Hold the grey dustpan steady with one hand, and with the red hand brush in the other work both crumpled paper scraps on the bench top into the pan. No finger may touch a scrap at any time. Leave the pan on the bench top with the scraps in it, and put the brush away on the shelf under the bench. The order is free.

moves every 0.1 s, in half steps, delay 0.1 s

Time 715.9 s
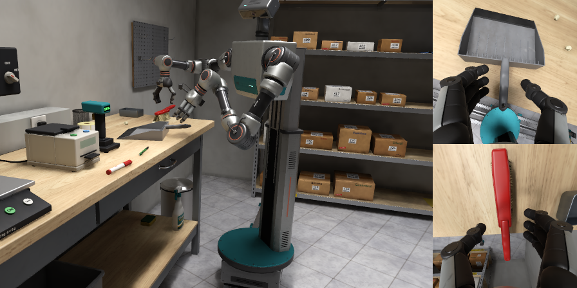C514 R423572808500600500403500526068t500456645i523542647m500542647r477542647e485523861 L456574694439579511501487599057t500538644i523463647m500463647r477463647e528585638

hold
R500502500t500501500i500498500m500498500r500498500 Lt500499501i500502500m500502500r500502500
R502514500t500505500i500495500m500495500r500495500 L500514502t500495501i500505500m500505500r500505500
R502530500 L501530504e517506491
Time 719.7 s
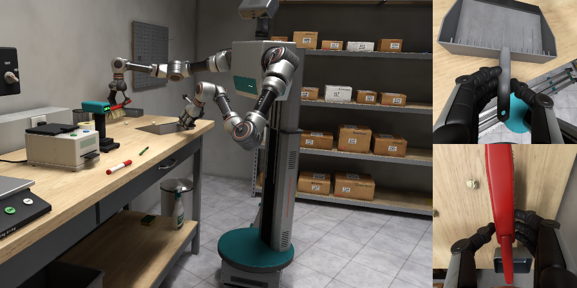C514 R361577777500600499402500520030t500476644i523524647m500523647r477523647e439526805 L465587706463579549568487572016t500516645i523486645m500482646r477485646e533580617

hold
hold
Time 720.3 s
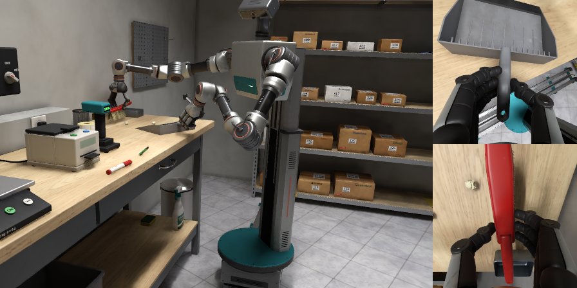C514 R364582776500600499402500520030t500476644i523524647m500523647r477523647e441530808 L465587706463579549568487572016t500516645i523486645m500482646r477485646e533580617

R555524490
R565512490500502500500
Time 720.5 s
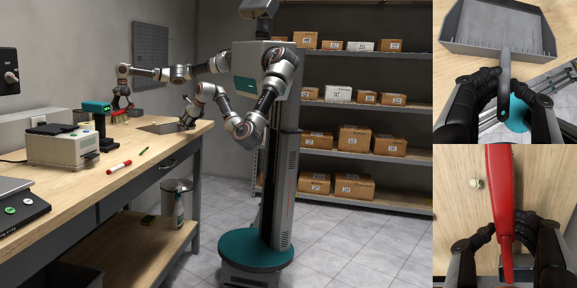C514 R370585775499600500402499519030t500476644i523524647m500523647r477523647e444534813 L465587706463579549568487572016t500516645i523486645m500482646r477485646e533580617

R568502492500506500500
R568498494498508498500e532522543
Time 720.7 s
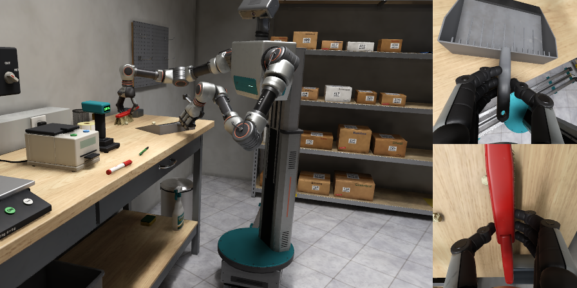C514 R377586774499600500402499521030t500476644i523524647m500523647r477523647e447536819 L465587706463579550568487572016t500516645i523486645m500482646r477485646e533580617

R568498494498508498500 L500500500
R568498492500508498500
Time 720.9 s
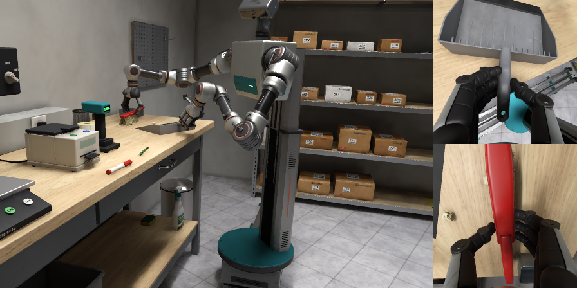C514 R385586774499600499403499524030t500476644i523524647m500523647r477523647e451539824 L465587706463579550568487572016t500516645i523486645m500482646r477485646e533580617

R568498492500510498500
R567498490500510498500
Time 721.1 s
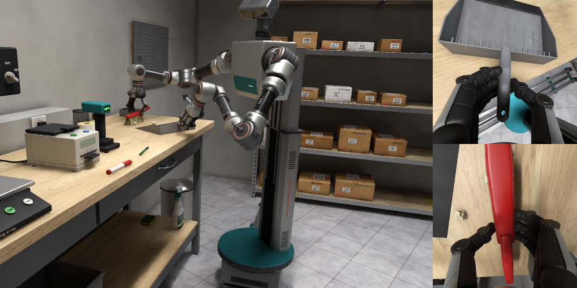C514 R392586773499600500404499528030t500476644i523524647m500523647r477523647e454539828 L465587706463579550568487572016t500516645i523486645m500482646r477485646e533580617

R567496488498508498500
R565496486498510498500
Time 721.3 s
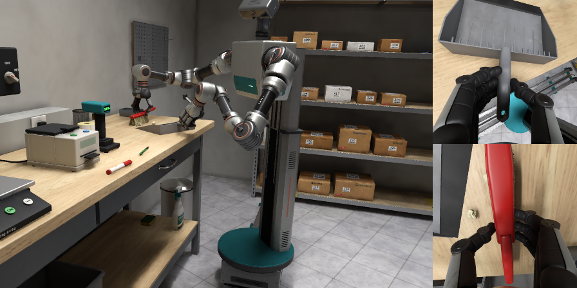C514 R398586772499600500405499530030t500476644i523524647m500523647r477523647e456540830 L465587706463579550568487572016t500516645i523486645m500482646r477485646e533580617

R565498486500512498500
R565498480500514498500
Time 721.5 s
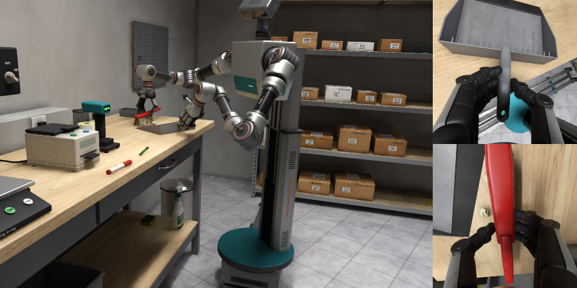C514 R407585770499600500406499535030t500476644i523524647m500523647r477523647e459540834 L465587706463579550568487572016t500516645i523486645m500482646r477485646e533580617

R563494476500518498500
R560494473500522498500e511516502
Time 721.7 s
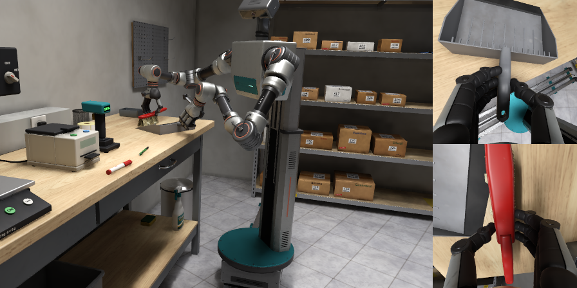C514 R414585768499600500409499541030t500476644i523524647m500523647r477523647e461541836 L465587706463579550568487572016t500516645i523486645m500482646r477485646e533580617

R559496469500522500500t500532485e508516499
R559496467500520500500e502502502
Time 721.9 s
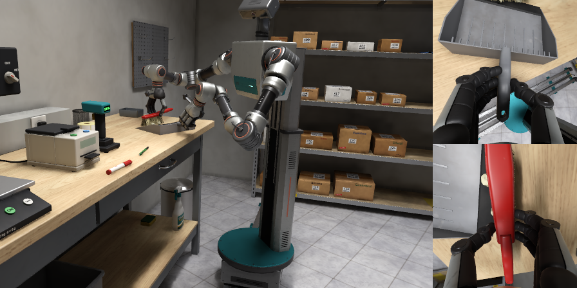C514 R419585765499600500412499547030t500476644i523524647m500523647r477523647e461542835 L465587706463579549568487572016t500516645i523486645m500482646r477485646e533580617

R557498467500520498500e496494499
R553498466500520498500e493498493
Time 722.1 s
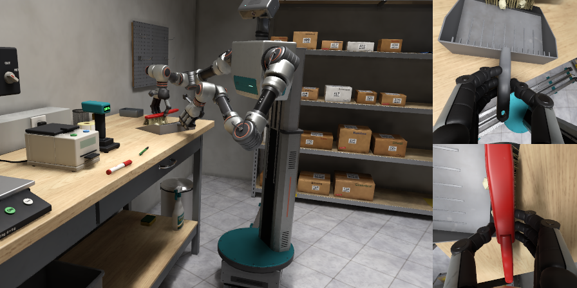C514 R427584761499600500417499556030t500476644i523523647m500523647r477523647e461542835 L465587706463579549568487572016t500516645i523486645m500482646r477485646e533580617

R548498465498518498500e490496492
R541500468498516498500e492502489
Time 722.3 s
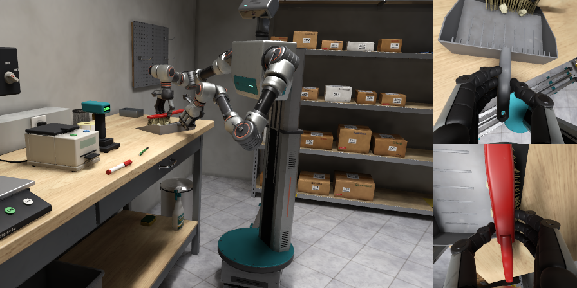C514 R433584757499600499421499562030t500476644i523523647m500523647r477523647e460542834 L465587706463579549568487572016t500516645i523486645m500482646r477485646e533580617

R532498476500512498500e492506487
R511486494500508500500e493494495
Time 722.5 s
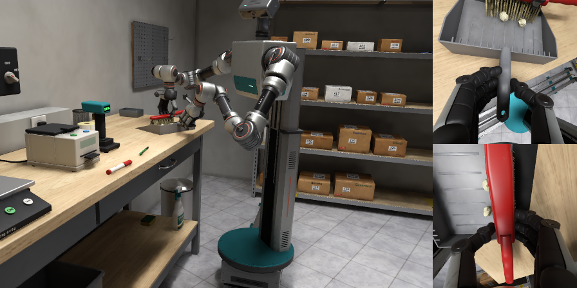C514 R436584755499600500424500565030t500476644i523523647m500523647r477523647e460543833 L465587706463579549568487572016t500516645i523486645m500482646r477485646e533580617

R488470510e494474509
R469458522e493458516
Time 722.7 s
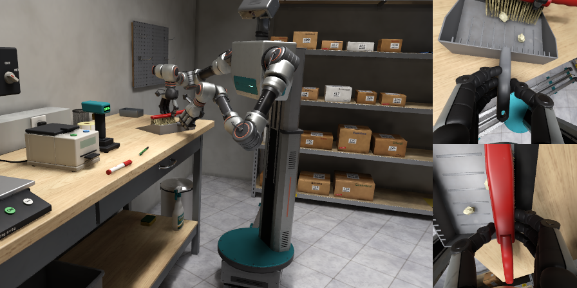C514 R435581755499600500425499567030t500476644i523523647m500523647r477523647e459540834 L465587706463578550568487572016t500516645i523486645m500482646r477485646e533580617

R458450528e492458514
R452450527
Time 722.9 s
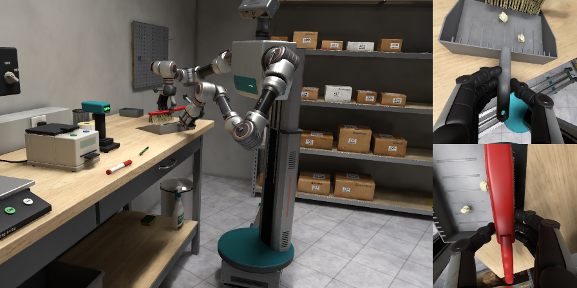C514 R431576758499600499425500567030t500476644i523523647m500523647r477523647e458535835 L465587706463579549568487572016t500516645i523486645m500482646r477485646e533580617

R454454525e491466508
R463464519e491464506
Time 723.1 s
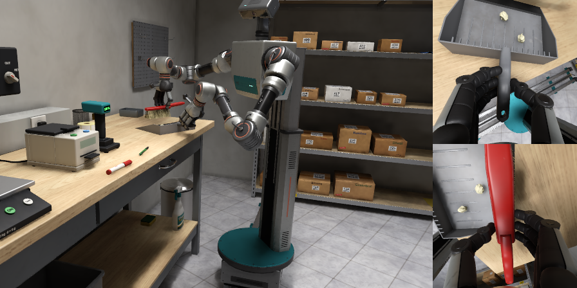C514 R426571761499600499425500567030t500476644i523523647m500523647r477523647e457532836 L465587706463579549568487572016t500516645i523486645m500482646r477485646e533580617

R474474513e495476505
R487486506
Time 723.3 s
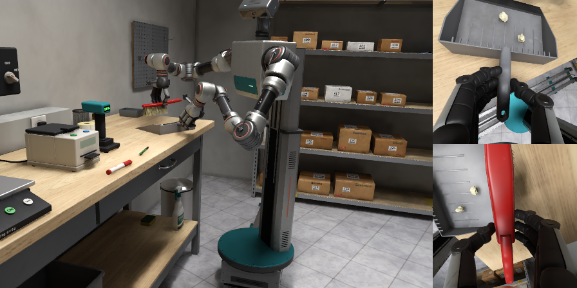C514 R422568763499600499425500567030t500476644i523523647m500523647r477523647e456529837 L465587706463579549568487572016t500516645i523486645m500482646r477485646e533580617

hold
hold
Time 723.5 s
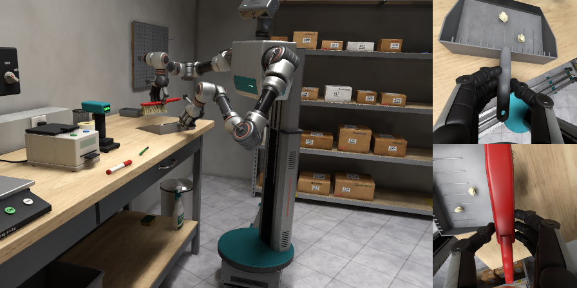C514 R422568763499600499425500567030t500476644i523523647m500523647r477523647e456529837 L465587706463579549568487572016t500516645i523486645m500482646r477485646e533580617

hold
hold
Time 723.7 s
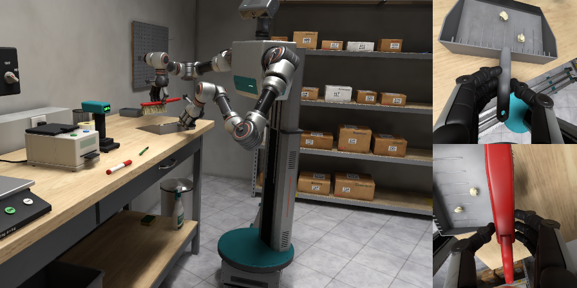C514 R422568763499600499425500567030t500476644i523523647m500523647r477523647e456529837 L465587706463579549568487572016t500516645i523486645m500482646r477485646e533580617

Li500514495r500517492
hold
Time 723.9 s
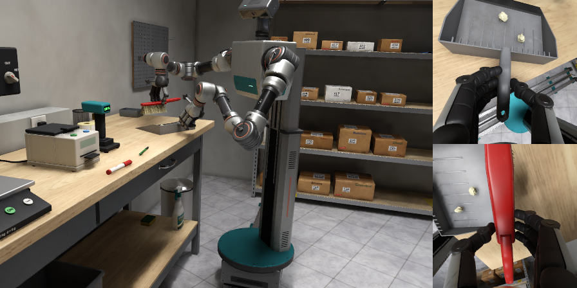C514 R422568763499600499425500567030t500476644i523523647m500523647r477523647e456529837 L465587706463579549568487572016t500516645i523486645m500482646r477485646e533580617

hold
R507500507500496500500 Lt500483493i500507498m500511497r500509497
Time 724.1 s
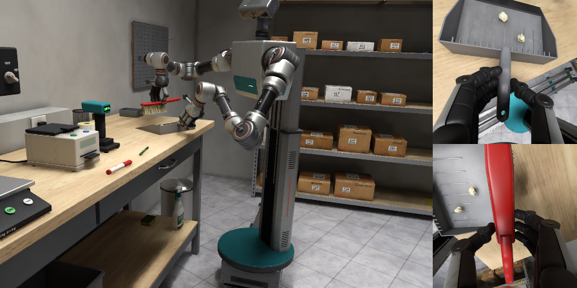C514 R422568763499600499425500566030t500476644i523523647m500523647r477523647e456529837 L465587706463579549568487572016t500516645i523486645m500482646r477485646e533580617

R512500512500492500500 Lt500499500i500501500m500501500r500501500
R517498517500490500500 Lt500501500i500499500m500499500r500499500
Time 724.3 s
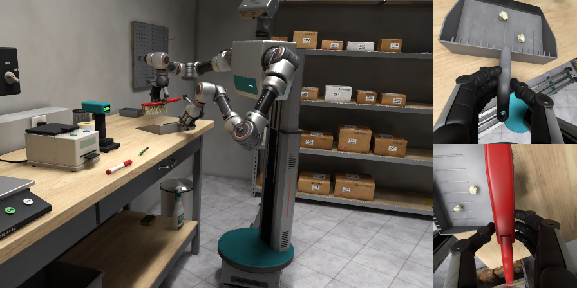C514 R423568764499600500423500564030t500476644i523523647m500523647r477523647e457528838 L465587706463579549568487572018t500517645i523486646m500482647r477484647e533580617

R520498523500488500500 Lt500501500i500498500m500499500r500499500
R523500526498486500500 Lt500501499i500498500m500498500r500498499
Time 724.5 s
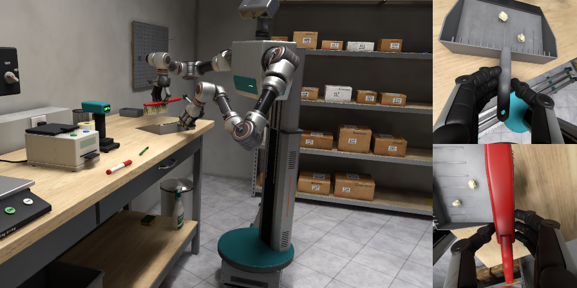C514 R425568766499600500421500561030t500476644i523523647m500523647r477523647e459527841 L465587706463579549568487572021t500519645i523485646m500481647r477483647e532580617

R525500528498486500500 L500496500t500502499i500497500m500497500r500498499
R528498531500484500500 L498472498t500509499i500490500m500492499r500491499
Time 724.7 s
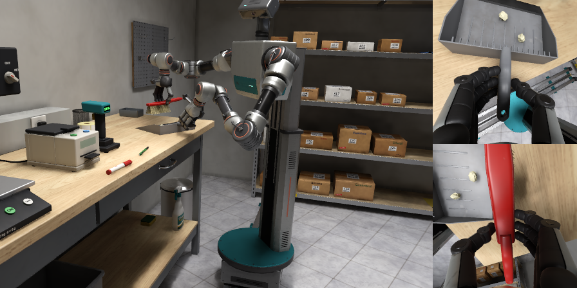C514 R428568770499600499417500556030t500476644i523523647m500523647r477523647e463525845 L465587706463579549568486572023t500520645i523483646m500479647r477482647e532580617

R530500533500482500500 L496448491t500516500i500485501m500487500r500484500
R532500533500482498500 L500448465500502500500t500520500i500482501m500483500r500481500
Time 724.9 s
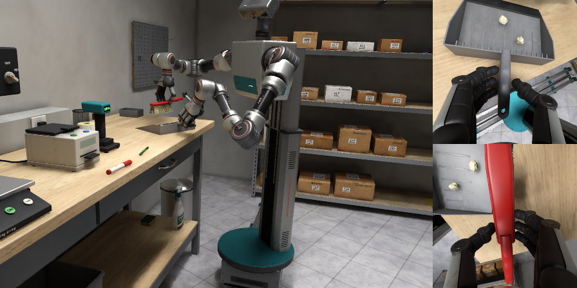C514 R431568773499600499414499550030t500476644i523523647m500523647r477523647e466523849 L464581705463579549568486572035t500526645i523476646m500473646r477474646e529578617

R532498531500482498500 L503460438500502502500t500514500i500486500m500488500r500487500
R530498531500482500500 L507490417501502504500i500492500m500494500
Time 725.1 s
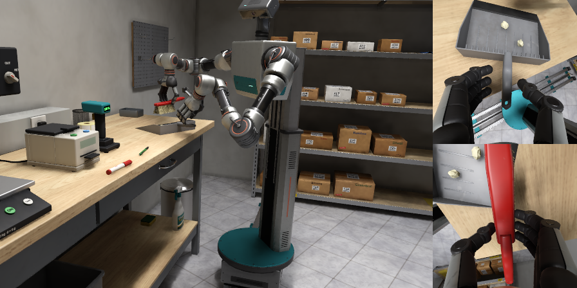C514 R435568777500600499410500544030t500476644i523523647m500523647r477523647e470520852 L465577699463579550569487572056t500537645i523466647m500464647r477464646e530575611

R530498531500482500500t500531486i500479492m500479492 L513518404t500503500r500498500
R530500531500482500500 L516530399501500504500
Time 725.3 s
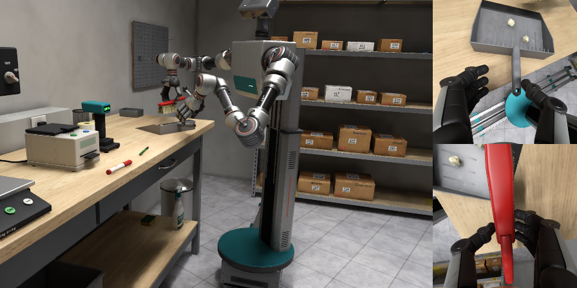C514 R438568781499600499407500538030t500476644i523523647m500523647r477523647e474516856 L466578689462578550569488571059t500539645i523463647m500462647r477462646e538574603

R530500533500484500500 L514532400501502504500
R530500533500484500500 L514534400501502504500e588460425
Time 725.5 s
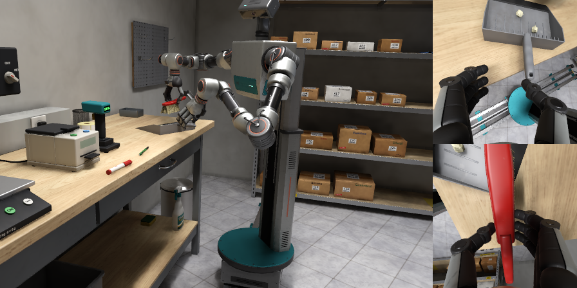C514 R441569783499600499406500533030t500476644i523523647m500523646r477523647e476514858 L468581680461577550569488571060t500540645i523462647m500462647r477462646e543573599

R530500533500482500500 L519534401501502504500
R530498533500482498500 L530542409501502504500
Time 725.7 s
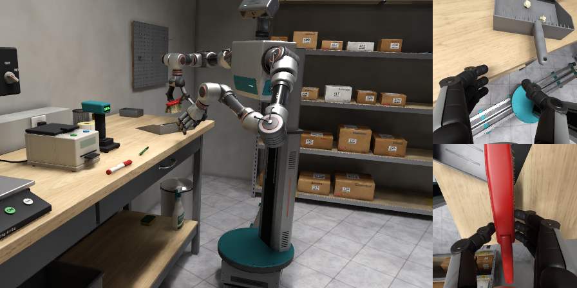C514 R445569788499600499403499525030t500476645i523523646m500523646r477523647e484507862 L470585666460576551570489570060t500540645i523462647m500462647r477462646e559566587

R530498533500482498500 L543552421501502506500
R530500533500482500500 L559560443501502506500
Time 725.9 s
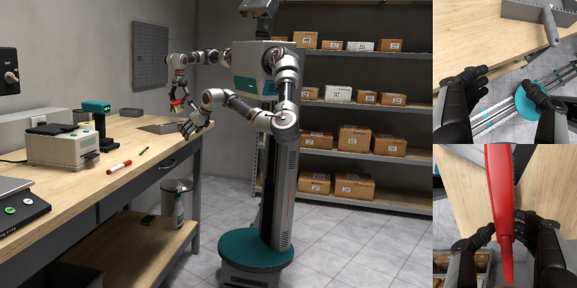C514 R448569792500600499402500518030t500476645i523523646m500523646r477523647e488502864 L475591658459575552571491569060t500540645i523462647m500462647r477462646e570561582

R530500533500482500500 L570564461501502506500
R530500533500482500500 L577566478501502508500
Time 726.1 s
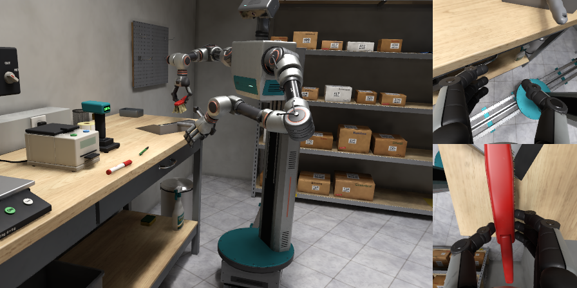C514 R451569795500600499401500511030t500476645i523523646m500523646r477523647e493496866 L483598653458574553572492569060t500540645i523462647m500462647r477462646e581557580

R530498531500482500500 L581568489501502508500
R530498531500484500500 L582570493501502506500
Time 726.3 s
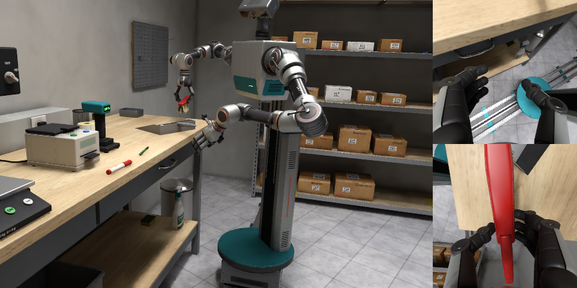C514 R454569798500600499400500506030t500476645i523523646m500523646r477523647e496493867 L489604652456573553573493568060t500540645i523462647m500462647r477462646e586555579

R528500531500484500500 L582570493501502506500
R526500530500484500500 L580568494501504508500
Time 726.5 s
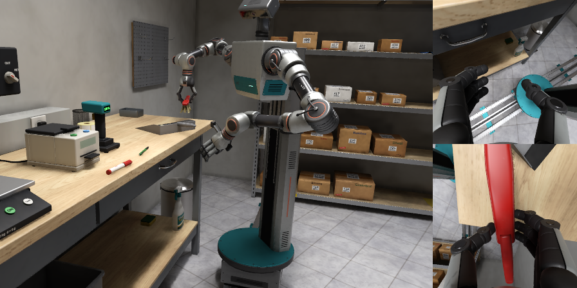C514 R458569803499600499400499498030t500476645i523523646m500523646r477523647e504485867 L501613651455571554574495568060t500540645i523462647m500462647r477462646e599549579

R525498526500486498500 L580568496501504508500
R520498523500488498500 L580568494501502506500
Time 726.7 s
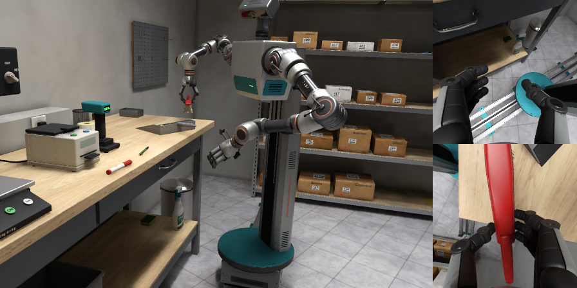C514 R461569806500600499400500492030t500476645i523523646m500523646r477523647e508481867 L509621651453569555575497566060t500540645i523462647m500462647r477462646e605546580

R516500520500490500500 L576564494501502506500
R513500514500492500500 L560550495501502504500
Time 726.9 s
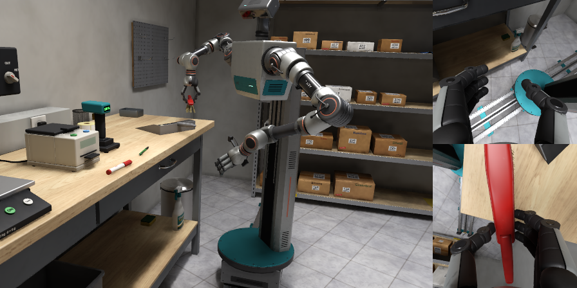C514 R462569808500600499401500488030t500476645i523523646m500523646r477523647e511479867 L518628650452568556575499566060t500540645i523462647m500462647r477462646e609545581

R510498510500494500500 L540534497500502502500
R505498507 L520518498
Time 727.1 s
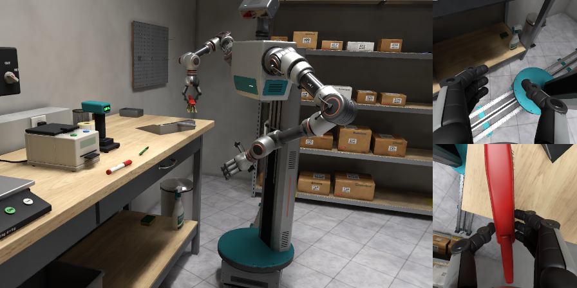C514 R463569809500600499401500485030t500476645i523523646m500523646r477523647e513477867 L523632650452567556576500565060t500540645i523462647m500462647r477462646e611544582

L508508499500500500500
hold
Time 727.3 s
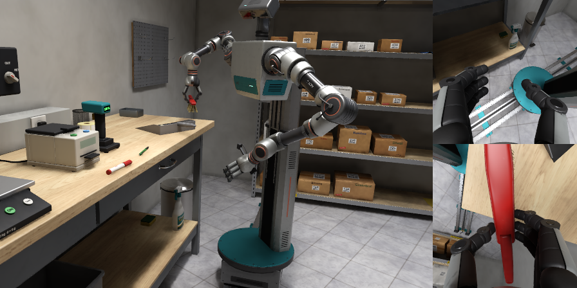C514 R464569809500600499401500485030t500476645i523523646m500523646r477523647e513477867 L524633650452567557576500565060t500540645i523462647m500462647r477462646e612544582

hold
hold
L502500500 B501502497
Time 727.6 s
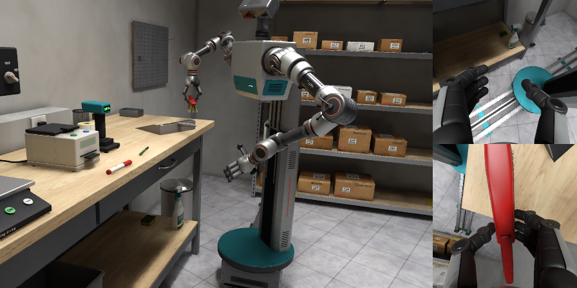C514 R464569809500600499401500485030t500476645i523523646m500523646r477523647e513477867 L524633650452567556576500565060t500540645i523462647m500462647r477462646e612544582

B505508488
R502498498 B511516475
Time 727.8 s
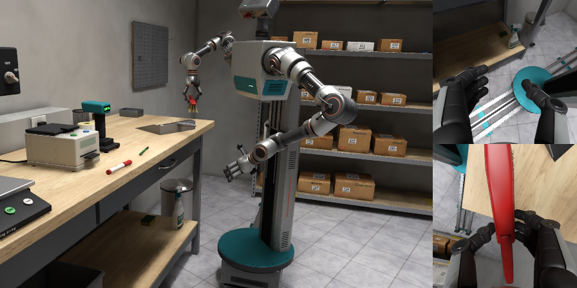C514 R465570810500600499401500487030t500476645i523523646m500523646r477523647e515477866 L523633649453567557577500564060t500540645i523462647m500462647r477462646e610544580

B517524462
B522532451
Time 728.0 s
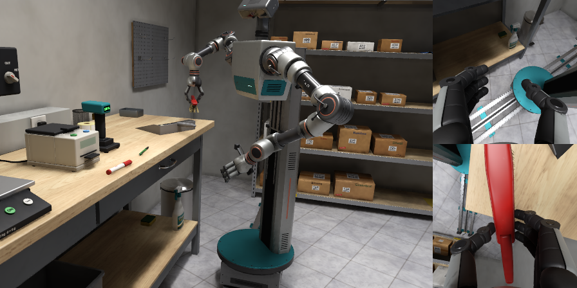C514 R469570809500600499400500492030t500476645i523523646m500523646r477523647e522477863 L517633646456567559580500560060t500540645i523462647m500462647r477462646e600544572

L497502496 B525539442
B526545434
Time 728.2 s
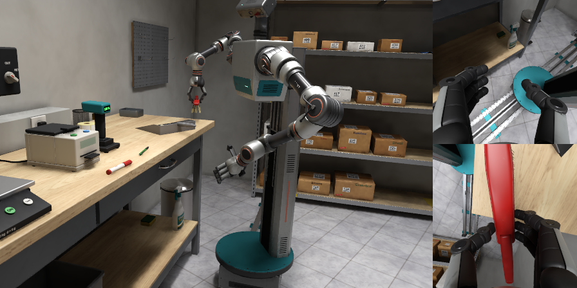C514 R474569807500600499400500501030t500476645i523523646m500523646r477523647e532477856 L508633640461567563585500552060t500540645i523462647m500462647r477462646e584544559

B526550429
B524554427
